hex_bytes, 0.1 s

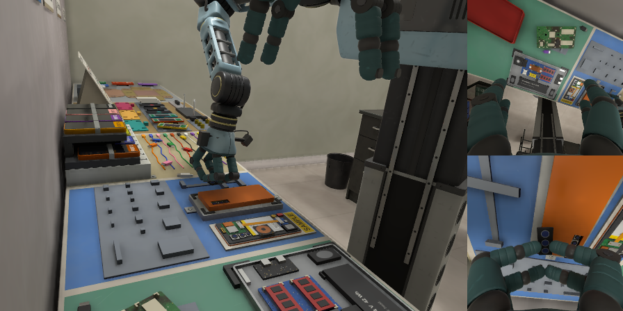R -32 310 692, -15 98 -10, 59 0 -80, 9, tips 19 -12 109, 19 13 109, -19 7 106, -19 -8 106. L 73 6 321, 0 100 0, -70 0 71, 112, tips 19 66 131, 19 -66 131, -19 -66 131, -19 66 131. Base. Camera 356, 2 32 95, 100 -7 0

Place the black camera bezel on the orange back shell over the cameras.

7E485980E811808850FFF800800800800800800800800800800800800800800800800800800000800800800800800800800800800800800800800800800
